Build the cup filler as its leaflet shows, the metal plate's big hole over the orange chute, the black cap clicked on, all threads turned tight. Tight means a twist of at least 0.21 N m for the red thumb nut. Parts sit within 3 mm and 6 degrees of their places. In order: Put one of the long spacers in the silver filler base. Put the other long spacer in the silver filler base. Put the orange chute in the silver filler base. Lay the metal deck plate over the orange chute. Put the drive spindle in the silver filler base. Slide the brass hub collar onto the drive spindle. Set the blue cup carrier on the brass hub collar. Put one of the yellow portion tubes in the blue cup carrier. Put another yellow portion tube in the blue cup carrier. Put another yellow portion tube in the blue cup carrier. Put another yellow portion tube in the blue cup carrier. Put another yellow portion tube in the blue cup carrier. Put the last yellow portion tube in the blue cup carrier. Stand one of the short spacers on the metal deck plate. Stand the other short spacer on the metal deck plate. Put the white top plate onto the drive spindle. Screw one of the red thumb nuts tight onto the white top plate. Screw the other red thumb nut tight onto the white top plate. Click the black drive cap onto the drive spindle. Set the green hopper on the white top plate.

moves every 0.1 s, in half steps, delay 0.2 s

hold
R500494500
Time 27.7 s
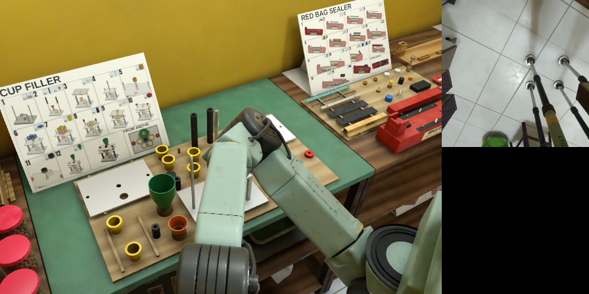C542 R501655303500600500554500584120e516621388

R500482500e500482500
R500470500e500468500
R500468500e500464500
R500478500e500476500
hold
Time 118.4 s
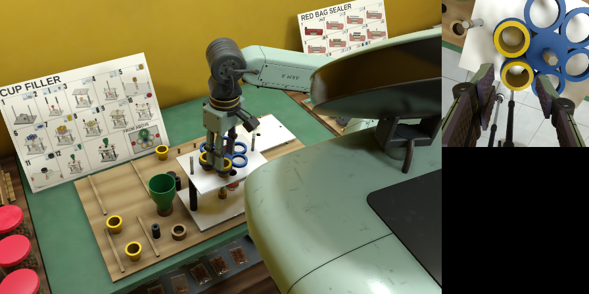C542 R505660421500600500562500578044e590624430

R423536449500546500500e422486524
R422546451501552502500e413510537
R424554451501556502500e406526541
R426558450499560502500e404530535
R426560452499560502500e405526524
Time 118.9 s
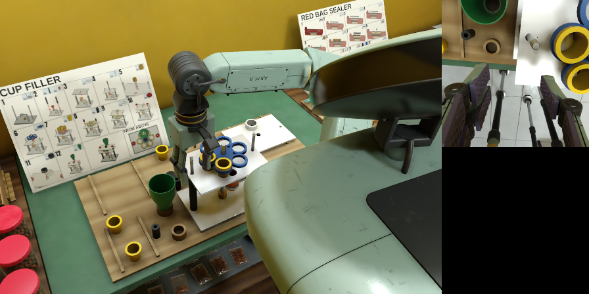C542 R486662409501600500585499553054e571617434

R426562450501560502500e400532522
R428562452501556502500e404528512
R428562452499554502500e403538510
R429562455499548502500e409532503
R436560458499538502500e417522494
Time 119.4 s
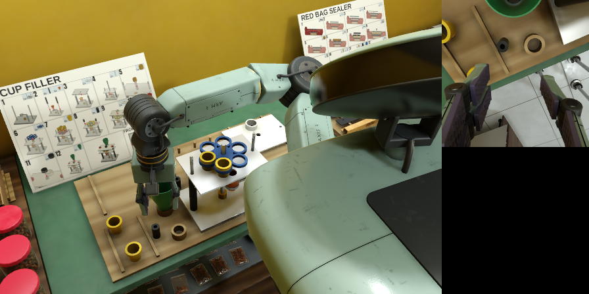C542 R467678396501600500600499502054e545623440

R451554466501524502500e437512491
R467542478
R483524490
hold
R500502500500502500500
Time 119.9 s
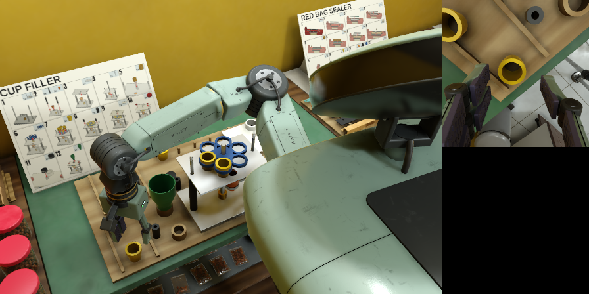C542 R453692386501600500597500474054e526629439

hold
R500500500
R500502500
R500512500
R501524502
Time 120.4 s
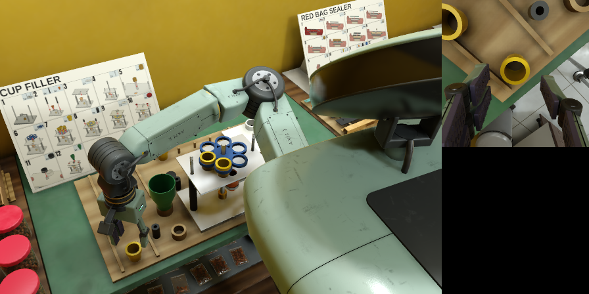C542 R452693386500600500596500473054e525629438

R501528502
R502526499
R502526499
R500526500
R498518501
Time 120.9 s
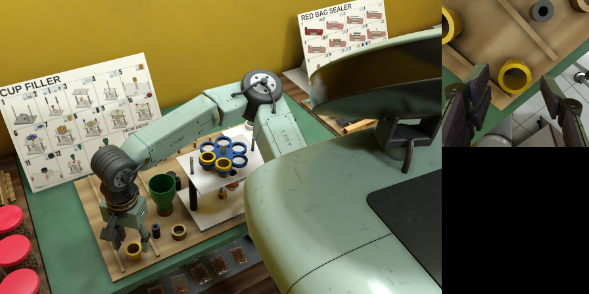C542 R453699386501600500596500473054e525631439

R500510500
hold
R500500500
R500500500500500500480
R500500500
hold
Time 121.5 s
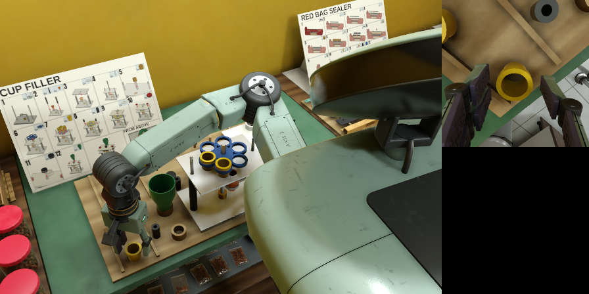C542 R453702386500600500596500473054e524633440

hold
hold
hold
hold
hold
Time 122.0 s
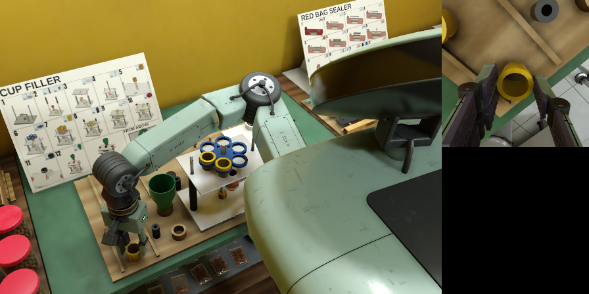C542 R453702386500600500596500473038e524633440

R500478500
R502454501
R510428506501508502500
R520416511498518501500
R533408520500528500500e544476502
R544410529499536498500e552490506
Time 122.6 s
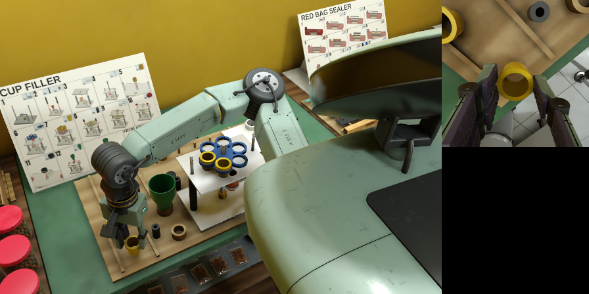C542 R453694386500600500596500471037e527629439

R554418537499542498500e565482503
R564422542499546498500e580468496
R571430545499550498500
R576436547499552498500
R576444549499554498500
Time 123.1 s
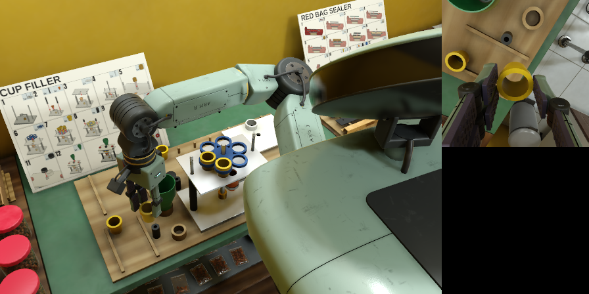C542 R465671394499600500582501442037e543623439

R579448551499554498500
R580452550499552498500
R584454555499552498500
R586458557501550498500
R586464555501548498500
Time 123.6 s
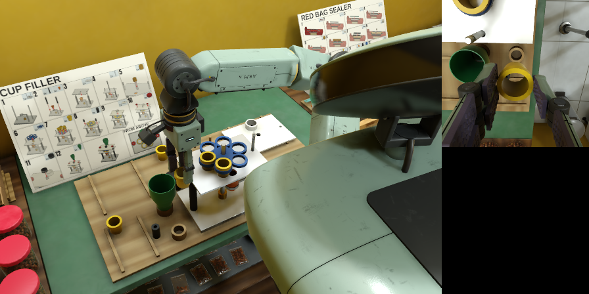C542 R485656407499600500547500412037e569617435

R588472556499544498500
R586482557499538498500e585504454
R574508548499528498500e571508457
R553530535501518498500
R531542521
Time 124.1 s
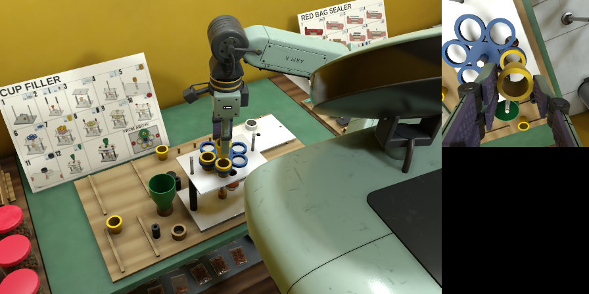C542 R507648422499600500508500400037e593617424

R513542509500502500500
R502528501
hold
hold
hold
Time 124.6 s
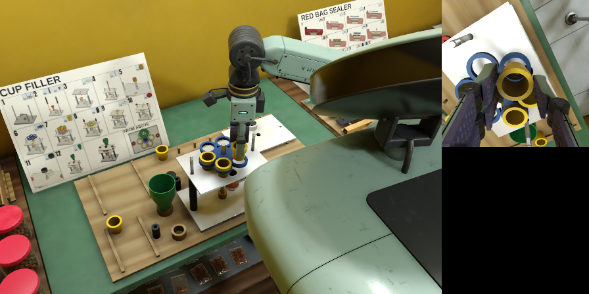C542 R515656426500600500500500400037e601622421

R500502500
R500506500
R502512499
R502516499
R500520500
R500524500
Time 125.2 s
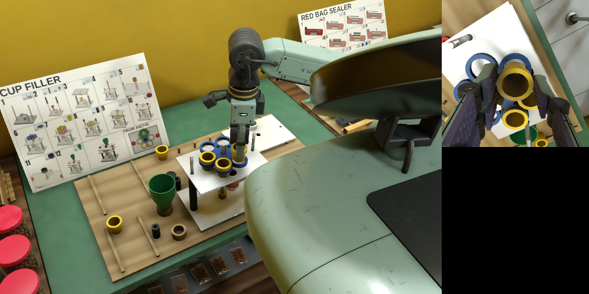C542 R515657426500600500500500400037e601622421

R500528500
R500528500
R500520500
hold
R500500500
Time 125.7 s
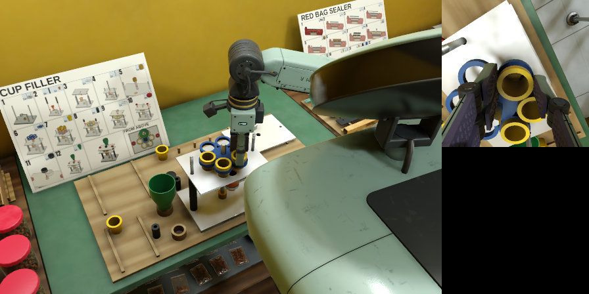C542 R515664426500600500500500400037e602625422

hold
R500500500500500500510
R500500500500500500507
hold
hold
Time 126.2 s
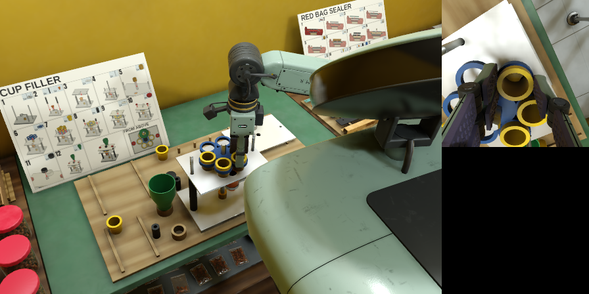C542 R515665426500600500500500400037e602626422

R500496500
R500478500
R497456503
R486438510500498500500
R473434522500494500509
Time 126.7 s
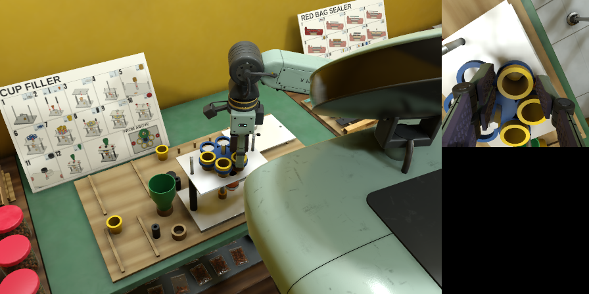C542 R515663426500600500500500400045e602625422

R450454543500490500500
R433484558500486500500
R423512567500482500500
R422530570502480499500
R421544568502478499500
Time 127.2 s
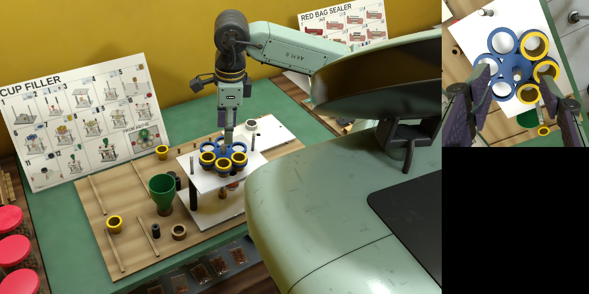C542 R505651434500600499506499400054e591619427

R425552565502478501500
R427558564502476501500
R428560564502476501500
R430560561502478501500
R430564561502478501500
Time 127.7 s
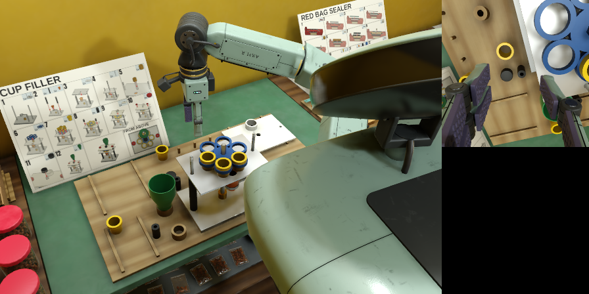C542 R486661451500600499525499403054e571624437

R431568559502480501500
R435570556502480501500
R440576552502482501500
R448576546502486501500
R463570531502492501500
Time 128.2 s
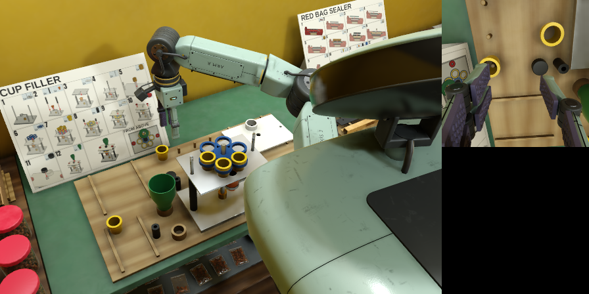C542 R468677466500600499543499410054e553634443

R480558518
R491532507
R499512502
R500502500500498500500
hold
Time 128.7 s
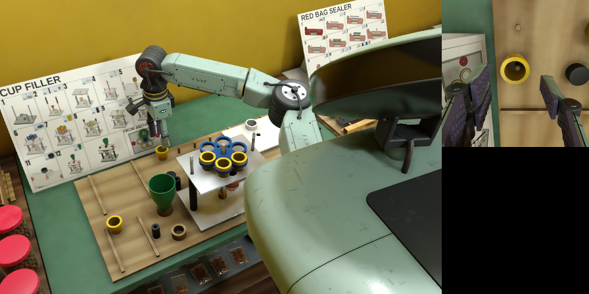C542 R460693473500600500549500413054e545642445

R500500500500500500500
R500502500
R500512500
R500524500
R500530500
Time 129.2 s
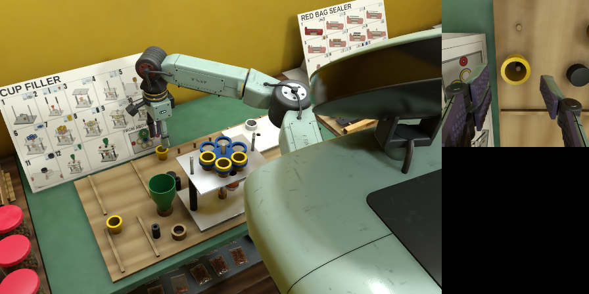C542 R460693473500600500549500413054e545642445

R502528499
R502526499
R500526500
R498518501
R500510500
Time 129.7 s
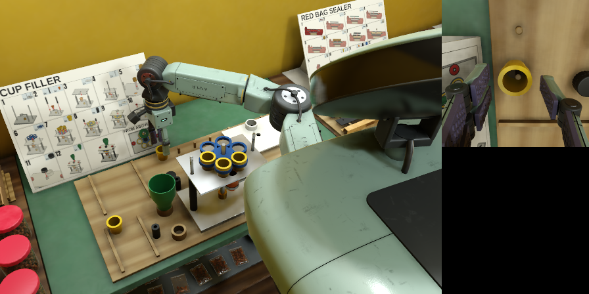C542 R460700473500600500549500413054e545645446

hold
hold
R500500500500500500480
hold
hold
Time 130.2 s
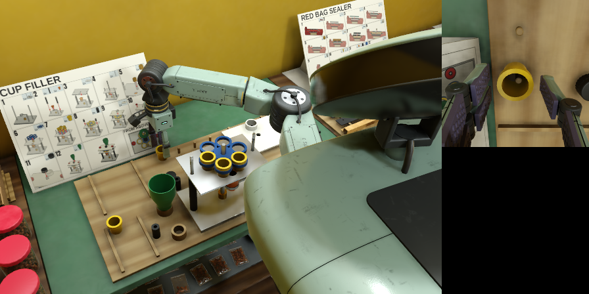C542 R460702473500600500549500413054e546646446

hold
hold
hold
hold
hold
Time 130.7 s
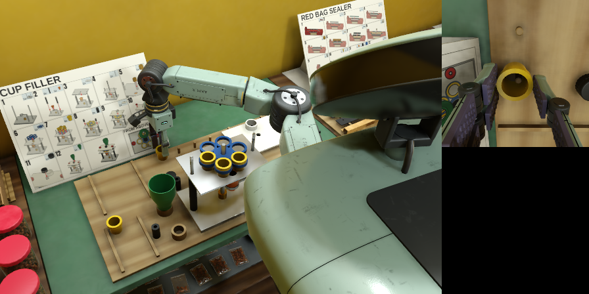C542 R460702473500600500549500413037e546646446

R500480500
R499456498
R505428495
R514412490500496500500
R532408481500490500500
R548412470500486500500
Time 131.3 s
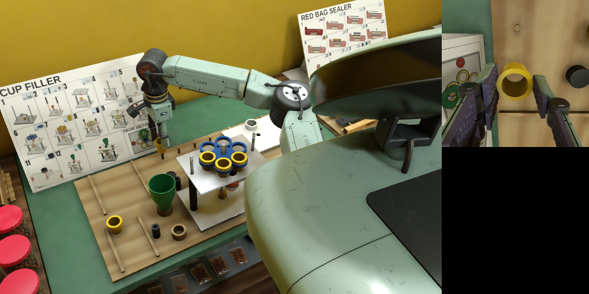C542 R460691473500600500550500413037e546642445

R561416460500482500500
R570420453498478499500
R574430452498476499500
R575434450498476499500
R579436447498474499500
